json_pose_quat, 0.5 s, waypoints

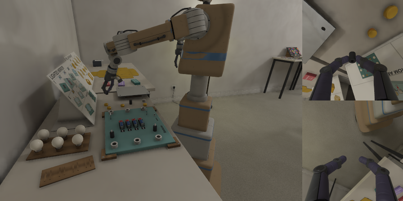R 238 -386 170, 0 0 -100, 31 95 0, 29, tips 0 -23 146, 0 23 147. L 557 197 73, 37 0 -93, 1 100 0, 11, tips 0 13 146, 0 -14 146. Base. Camera -105 970 425, 37 -84 -39, -91 -41 1
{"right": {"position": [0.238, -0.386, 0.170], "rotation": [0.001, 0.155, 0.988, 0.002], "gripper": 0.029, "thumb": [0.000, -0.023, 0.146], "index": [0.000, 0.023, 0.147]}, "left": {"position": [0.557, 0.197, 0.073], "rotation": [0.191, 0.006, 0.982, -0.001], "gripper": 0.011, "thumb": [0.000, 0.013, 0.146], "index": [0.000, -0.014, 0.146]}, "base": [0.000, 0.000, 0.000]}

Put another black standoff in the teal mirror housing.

{"right": {"position": [0.237, -0.386, 0.171], "thumb": [0.000, -0.024, 0.146], "index": [0.000, 0.023, 0.146]}, "left": {"position": [0.419, 0.349, 0.098], "rotation": [0.187, 0.005, 0.982, -0.001], "gripper": 0.000, "thumb": [0.000, 0.002, 0.140], "index": [0.000, 0.005, 0.138]}}
